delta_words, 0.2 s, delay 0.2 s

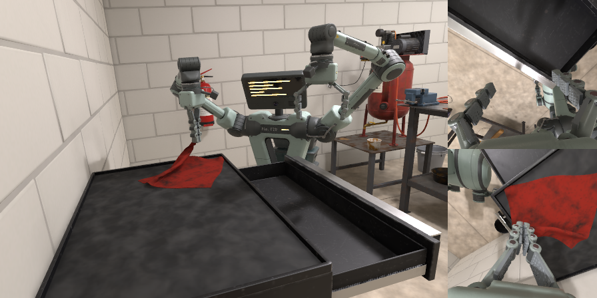R -113 238 991, 0 100 0, -48 0 -88, 1. L 282 181 883, 0 100 0, -87 0 49, 116. Camera 1291, -2 28 96, 100 7 0

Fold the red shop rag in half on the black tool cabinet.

R right 15 down 8 away 3 cw 7 close 1
